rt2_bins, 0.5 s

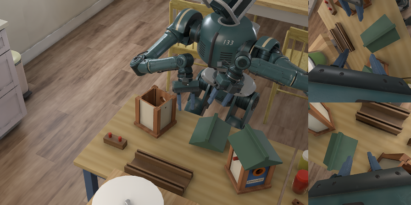R 403 46 184, 32 33 -89, 74 -67 1, 46. L 386 186 280, 34 -21 -92, -77 51 -40, 63. Base. Camera 1513 751 1304, -60 -48 -64, -63 77 1

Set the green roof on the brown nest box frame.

0 101 190 117 134 126 60 148 142 186 107 103 150 160 109 128 128 128
